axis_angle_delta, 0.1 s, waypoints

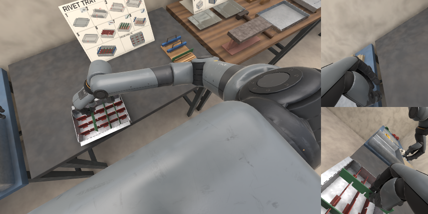R 470 115 887, 6 8 -99, 6 99 9, 0, tips 17 42 123, 24 54 124, 6 53 124, -14 43 57. L 597 414 949, 0 0 -100, -96 -28 0, 12, tips 16 -32 123, 25 -61 125, 6 -61 125, -13 -40 67. Base. Camera 103 -30 1457, 36 -21 -91, -50 -87 0

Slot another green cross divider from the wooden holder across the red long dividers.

right position: 0.1 0.2 -0.6; rotation: 0.20 0.69 0.69 2.9; thumb: 0.6 3.4 -1.9; index: -0.2 -1.9 -0.9; middle: 0.0 -1.8 -1.1; ring: 0.0 0.0 0.0
left position: 0.0 0.0 0.0; rotation: -0.62 0.28 -0.73 0.4; gripper: 1.3; thumb: 0.0 0.1 0.0; index: 0.0 -0.1 0.0; middle: 0.0 0.0 0.0; ring: 0.0 0.0 -0.1
base: 0.0 0.0 0.0
